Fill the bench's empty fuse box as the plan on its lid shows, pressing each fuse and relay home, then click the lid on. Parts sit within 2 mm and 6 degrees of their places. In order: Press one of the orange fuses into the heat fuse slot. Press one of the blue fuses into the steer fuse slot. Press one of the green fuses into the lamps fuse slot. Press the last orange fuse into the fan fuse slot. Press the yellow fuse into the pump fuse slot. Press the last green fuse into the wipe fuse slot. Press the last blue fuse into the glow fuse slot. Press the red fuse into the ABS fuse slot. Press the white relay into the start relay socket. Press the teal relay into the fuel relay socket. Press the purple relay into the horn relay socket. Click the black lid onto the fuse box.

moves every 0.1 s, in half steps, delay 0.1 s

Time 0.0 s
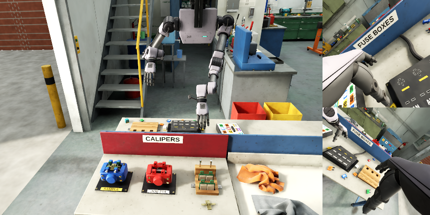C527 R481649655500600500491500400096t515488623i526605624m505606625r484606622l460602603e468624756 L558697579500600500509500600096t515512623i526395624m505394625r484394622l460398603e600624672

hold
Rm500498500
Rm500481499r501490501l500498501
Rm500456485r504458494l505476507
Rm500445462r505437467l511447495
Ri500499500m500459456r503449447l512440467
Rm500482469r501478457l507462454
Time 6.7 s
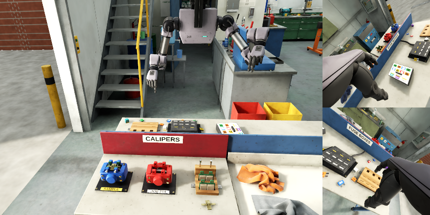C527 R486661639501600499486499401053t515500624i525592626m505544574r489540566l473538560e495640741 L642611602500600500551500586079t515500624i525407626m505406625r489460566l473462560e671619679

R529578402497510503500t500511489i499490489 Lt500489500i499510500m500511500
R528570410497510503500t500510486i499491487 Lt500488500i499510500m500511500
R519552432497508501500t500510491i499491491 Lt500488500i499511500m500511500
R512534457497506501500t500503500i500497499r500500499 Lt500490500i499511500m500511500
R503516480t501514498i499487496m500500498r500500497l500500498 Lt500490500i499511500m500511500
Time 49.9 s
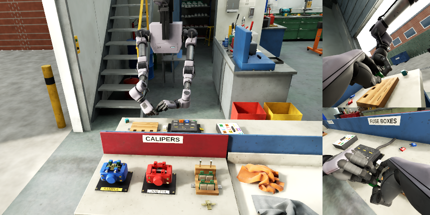C527 R487702630557573538529526408014t514526608i523566610m505545562r488543555l472540551e458638711 L489698630422560482552578534003t514462624i521444626m505444625r489460561l473463555e554652715

R467482502497500507500t500499500 L537482499504494495500r500499497l500499498
R452486518492500514500t500497500i500504500m500500501r500500501l500500501 L550482493511486489500
R442498546488500521500t501494501i501507500m500499506r500499505l500499504 L573488483521470478500
R431506564481500527500t501496500l500499504 L591492468529458468500r500499499l500499499
R423510573480498531500m500500506r500499505l500499505 L604492458531448463500
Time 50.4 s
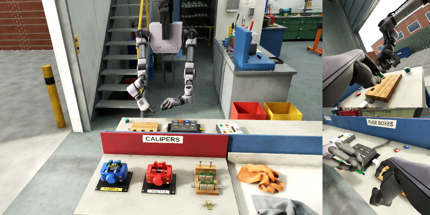C527 R478699633551579534526523406020t514522608i523570610m505544564r488542557l472540552e457647719 L500694629429567479554571546003t514462624i521444626m505444625r488459557l473462552e557660725

R424510571480498531500m500500506r500499505l500499504 L603492454531446463500
R422510569480498531500m500500505r500499505l500499504 L604492452532446461500r500499499l500499499
R423512573480498531500m500500504r500499504 L606490453535446460500
R425512572482498532500 L603494454535446460500
R426512570482498532500m500500501 L602496451532448461500
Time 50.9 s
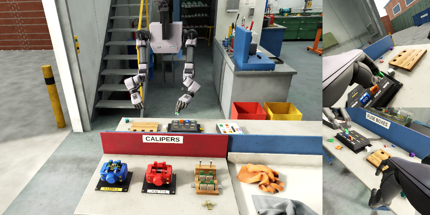C527 R457702651526595517522512403024t515520608i523573610m505544573r489541565l473538559e455664743 L528693618465591479541535584003t514462624i521444626m505444625r488458556l472460551e555661728

R430510565482500530500 L589498457529454464500
R433512562483500528500 L574504464525462469500
R451518545487500518500 L545524478516476480500
R470524529491498512500 L521538491506488489500
R487522512 L507536498502496494500
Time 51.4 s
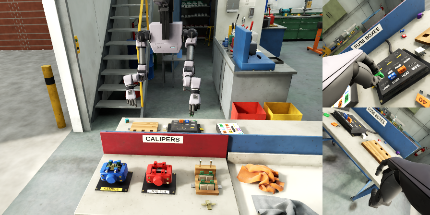C527 R439705666503600502521501402024t515520608i523573610m505544574r489540566l473538559e450671765 L550695609495600494513506599003t514462624i521444626m505444625r488457556l472460551e554653716

R496516505 L500524500
R501508498
hold
L500502500
hold
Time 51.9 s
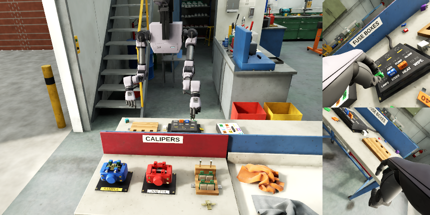C527 R437709667500600500522500402024t515520608i523573610m505544574r489540566l473538559e450672768 L551700609498600495511505599003t514462624i521444626m505444625r488457556l472460551e553653715

L500502500
L501510498
L503520499498500499500
L503522497
L504520495
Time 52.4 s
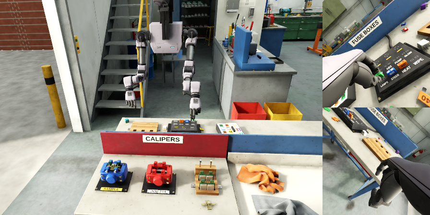C527 R437709667500600500522500402024t515520608i523573610m505544574r489540566l473538559e450672767 L551702608498600495512506599003t514462624i521444626m505444625r488457556l472460551e553653715

L502516494
L501516498
L500512500
hold
hold
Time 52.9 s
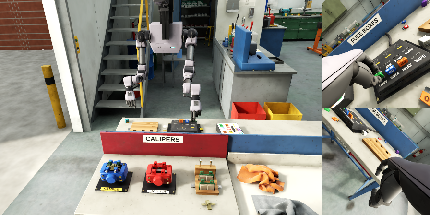C527 R437709667500600500522500402024t515520608i523573610m505544574r489540566l473538559e450672767 L552706607498600494512506599003t514462624i521444626m505444625r488457556l472460551e554652714

hold
L500512506t507461478i498523489m500518490
L499518508t509454469i498528485m500523486
L500526511t509453469
L501532513
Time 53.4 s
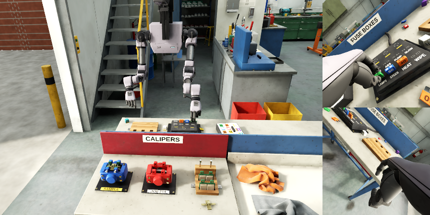C527 R437709667500600500522500402024t515520608i523573610m505544574r489540566l473538559e450672767 L552707608498600493512507599002t514461624i521444626m505444625r488457556l472460551e554652715

L500540517
L500546522t509453468
L501540520
hold
hold
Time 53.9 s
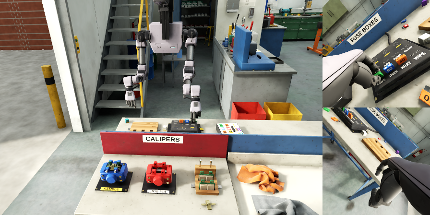C527 R437709667500600500522500402024t515520608i523573610m505544574r489540566l473538559e450672767 L552708608498600492511509599002t514461624i521444626m505444624r488457556l472460551e554653716

L501526513504500500500t507462479i498521490m500518490
L500514506502500501500t502486495i499508497m500507497
L501508503t500501500i500499500m500501500
L500500500m500499500
L500484500
L499466502500500500500t500500499i500499500m500499500
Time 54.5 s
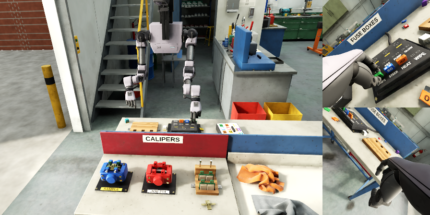C527 R437709667500600500522500402024t515520608i523573610m505544574r489540566l473538559e450672767 L552708608498600492511508599006t514463624i521442626m505443625r488457556l472460551e554653715

L500448500t500502499i500498499m500498499
L500442500t500507500i501494500m500494500r500501503l500501502
L500452500t501507501i501494500m500494500r500502506l501502505
L500466500r500502508l501502506
L500484500i500499500l500501505
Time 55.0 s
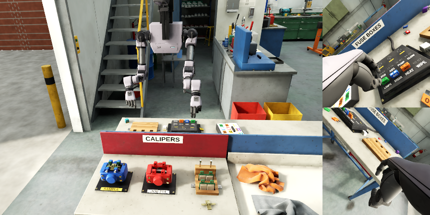C527 R437709667500600500522500402024t515520608i523573610m505544574r489540566l473538559e450672767 L552697608498600492511508599017t514469624i522437626m505437625r488459559l473461553e554653716

Lr500500504l500500504
hold
Lr500500502
B500501501
B503507507
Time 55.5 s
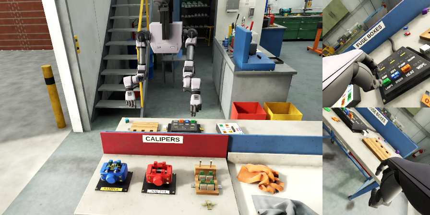C527 R437709667500600500522500402024t515520608i523573610m505544574r489540566l473538559e450672767 L552695608498600492511508599020t515470624i522435626m505435625r489460566l473462559e554653716

B509518519
B515531533
B520543546
B523552554
B526557561
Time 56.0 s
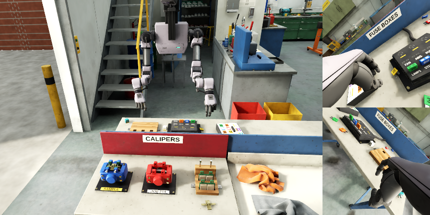C527 R463709653500600500532500405024t515520608i523573610m505544574r489540566l473538559e462672756 L583695606499600492501508600020t515471624i522435626m505435625r489460566l473462559e570653714

B526559562
B525557561
B523552555
B520544547
B516534536
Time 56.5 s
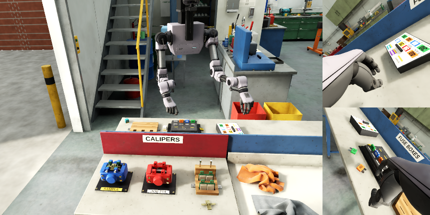C527 R520709632500600501551500414024t515520608i523573610m505544574r489540566l473538559e498672733 L648695611500600492480508598020t515471624i522435626m505435625r489460566l473462559e612653714

B510521522
B503507509
hold
hold
hold
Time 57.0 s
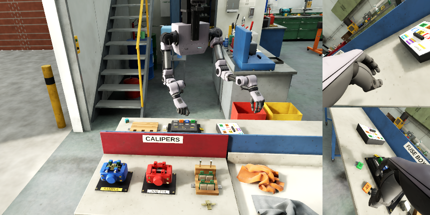C527 R535709629500600501555501417024t515520608i523573610m505544574r489540566l473538559e511672727 L663695615501600492475508596020t515471624i522435626m505435625r489460566l473462559e626653716

hold
L500500500
hold
hold
R496514500t500499500
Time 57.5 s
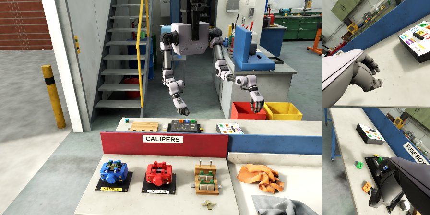C527 R535709629500600501555500417024t515520608i523573610m505544574r489540566l473538559e510672727 L663695615501600492475508596020t515471624i522435626m505435625r489460566l473462559e626653716

R491528501t500498500i500502500
R491536501
R496538500
R498544499
R499552502
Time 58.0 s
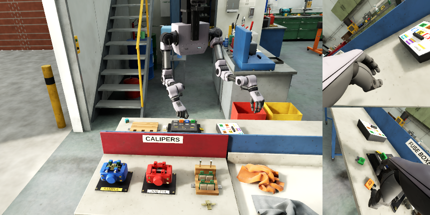C527 R534716629500600501555500417026t515518608i523575610m505544574r489540566l473538559e509672728 L663695615501600492475508596020t515471624i522435626m505435625r489460566l473462559e626653716

R499542502
R500526500
R500512500
R500504500
hold
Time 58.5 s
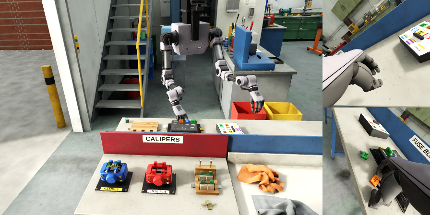C527 R534724629500600500555500417026t515518608i523574609m505544574r489540566l473538559e509672728 L663695615501600492475508596020t515471624i522435626m505435625r489460566l473462559e626653716

hold
Rt501505500i500497500 L489498502497506503500
Rt501506500i500496500 L477494504495510509500
R499504502499500502500i499496500 L460492508490518515500
Ri500496500 L451490509487522518500
Ri500496501 L444492511486526520500
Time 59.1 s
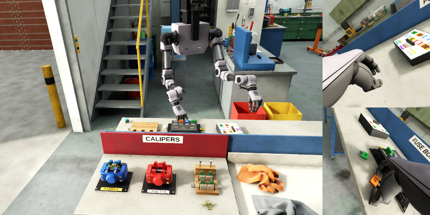C527 R534724629500600500555500417019t516523608i523571609m505544574r489540566l473538559e509672728 L657694616493599487483512598020t515471624i522435626m505435625r489460566l473462559e625655719

Rt500501501i500496501 L443490510486526520500
Ri500499501 L445490509486526520500
Rt500501499i500498499m500500499 L444490511485526522500
Rt500505498i499495497m500500497r500500497l500500498 L445490509483526521500
R499500502t500508497i499492496 L445490509486524520500
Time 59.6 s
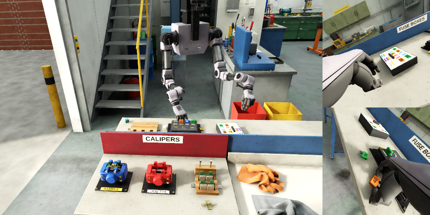C527 R534724629500600500555500417017t516524608i523567609m505544574r489540566l473538559e509672728 L642691618472594478502523597020t515471624i522435626m505435625r489460566l473462559e626659725

R499486502t501508498m500500497r500500497l500500498 L443490510486526520500
R503468499503500499500t501509498i499492498m500500497r500500497l500500498 L443490508485526522500
R517456496508502497500t502509498i499492498m500500497l500500498 L445492509485526522500
R538454491517506494500m500500497r500500497l500500498 L446492507486524520500
R577454482535510488500t502510498i499491497m500500497r500501497l500500498 L446490507486526520500
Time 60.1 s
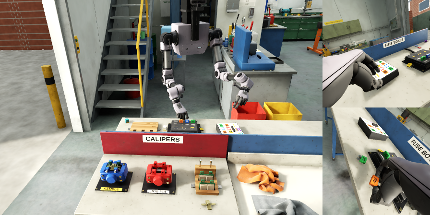C527 R535717629501600503555502416014t514526608i523566609m505544569r489540561l473538556e510672727 L626688620451584475518538591020t515471624i522435626m505435625r489460566l473462559e627661728

R610456476552512481500t502510497i499490496m500500497l500500498 L444490507485526522500
R627454469560514478500m500500497r500501497l500501498 L447490505483526521500
R627456469562516477500 L445492505486526520500
R626458473562516479500t503510496m500501498r500501498l500501498 L446492507487524518500
R625460475560516478500 L448494506487522518500
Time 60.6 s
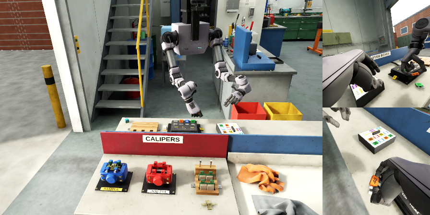C527 R565706625521586547547534419013t514526608i523565609m505544564r488542557l473539553e527663704 L611685622432570478530553579020t515471624i522435626m505435625r489460566l473462559e628660727

R616464476555514480500 L454504502491516514500
R602470479548512482500 L454516497495512509500
R572478485533510487500 L452526492498506506500
R539488493518506492500 L457530490
R515498499508504497500 L468528494
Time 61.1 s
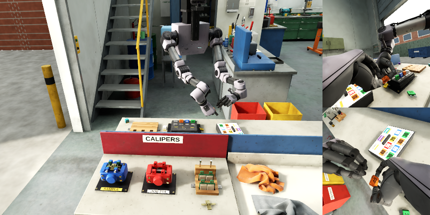C527 R591697621537556574547558433014t514526608i523565609m505545563r488542556l472539552e539640679 L599688621424562481532561572020t515471624i522435626m505435625r489460566l473462559e625658723

Rt504510497m500500499r500501500l500501499 L480518497
L493508497
hold
hold
hold
hold
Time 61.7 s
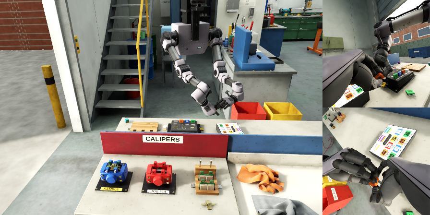C527 R592696621539554575546558433014t515526608i523565609m505545563r488543556l472540551e540638677 L595691621424562482532561572020t515471624i522435626m505435625r489460566l473462559e623657721

L498506495507508505500t500498500i500503500m500501501
L497510492512514509500t500495500i499506500m500504501
R501500498 L499504491510512508500i499506500
L499502497505506504500t500496500i499507500m500506500
Lt500496500i499507499m500506499
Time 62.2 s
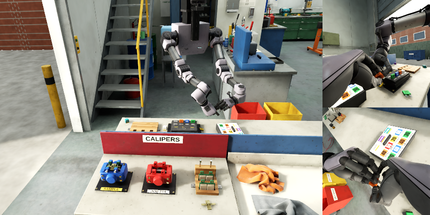C527 R592696621539554574546558433014t515526608i523565609m505545563r488543556l472540551e540638677 L594692619420559491535558573011t515466624i521441626m505439626r489460566l473462559e626651714

Lt500496500i499507499m500506499
Lt500501500i500502499m500505500
Lt500498499i500502499m500500501
Lt501487496i499507498m500504498r500500499l500500499
Lt503476492i499512496m500508495r500500497l500500497
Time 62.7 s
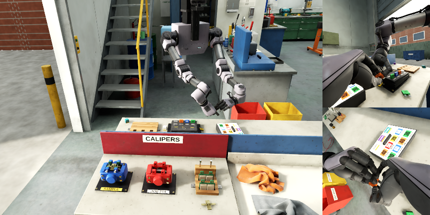C527 R592697621539554574546558433014t515526608i523565609m505545563r488543556l472540551e540638677 L594692620420559491535558574007t515466625i521444626m505444626r489460566l473462559e626650713

Lt504470487i499516493m500512492 B500499499
Lt504472488i499516493m500512493r500500497 B498496492
Lt504472487i499517492m500513493r500500497l500500498 B496489479
Li499517493l500500498 B493480463
Lr500500497l500500498 B490472448
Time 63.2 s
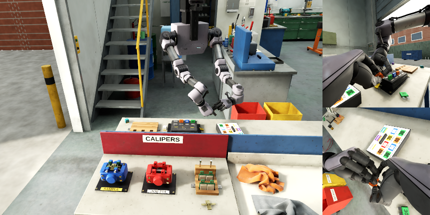C527 R584697620542554573544558432014t515526608i523565609m505545563r488543556l472540551e536638678 L587692619420560494538558572003t515463624i521445626m505445625r489460562l473462556e623650712

Lt504472488l500499498 B488467437
Lr500499497l500499498 B486463429
B484461425
L500500500r500499498l500499498 B484461423
B485463427
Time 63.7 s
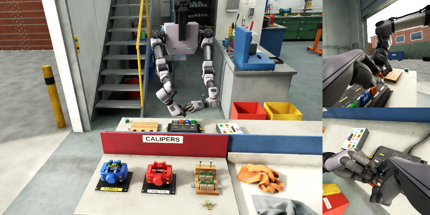C527 R529696621558554561526558423014t515526608i523565609m505545563r488543556l472540551e499638688 L531692619421559513554558561003t514463624i521445626m505445625r488459558l473461553e592650702

L504500500500500500500r500499498 B487466434
B488470444
B491478457
B495486473
L508500497 B498494488
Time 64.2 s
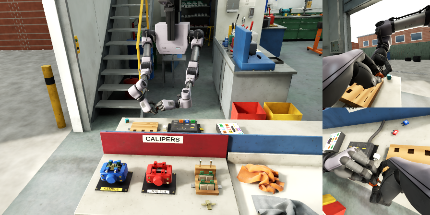C527 R484697633569554548510558419014t515526608i523565609m505545563r488543556l472540551e466638706 L486692631425559530565558549003t514463624i521445626m505445625r488458556l472460551e560650698

hold
hold
hold
hold
hold
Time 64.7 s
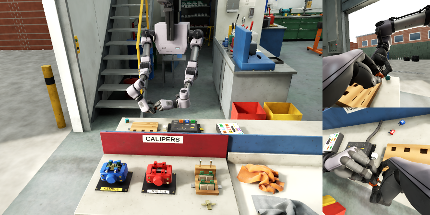C527 R483697633569554547510558419014t515526608i523565609m505545563r488543556l472540551e464638708 L485692631425559530566558548003t515463624i521445626m505445625r488458556l472460551e557650698

hold
R503498499t502508497i499492497 L503498499
R503496497t501503499i500497499 L505496498
R496490494t500499500i500501500 L513490494
R482486491499500502500 L521486491
R455486500498502510500t500499500i500501500 L535484486500494494500
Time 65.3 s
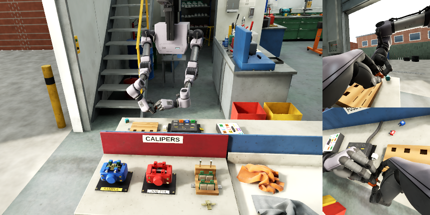C527 R483695633569554547510558419015t516526608i523567610m505545563r488543556l472540551e464637707 L486691631425559530565558548003t515463624i521445626m505445625r488458556l472460551e558650699

R434486516495506519500t500498500i500501500m500500501 L548484480501486487500
R413492542492508533500t500495500i501505500m500499505r500498504l500499504 L566494474503474475500
R398496560490510543500t500495500i501506500m500498507r500499505l501497505 L583502463505462464500
R389498567490512548500m500498508r500499505l501498506 L590502455503454458500
R388500569490512550500m500500506r500499505l500499505 L591502453502452456500
